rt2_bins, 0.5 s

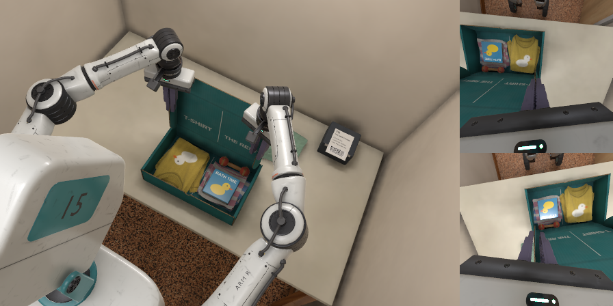R 608 -146 259, 0 0 -100, 26 97 0, 16. L 609 152 259, -1 0 -100, -26 97 0, 2. Base. Camera 84 -230 1179, 46 14 -88, 48 -87 11

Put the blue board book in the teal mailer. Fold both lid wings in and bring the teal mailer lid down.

0 135 129 128 129 128 128 240 135 128 128 128 128 128 245 120 128 128
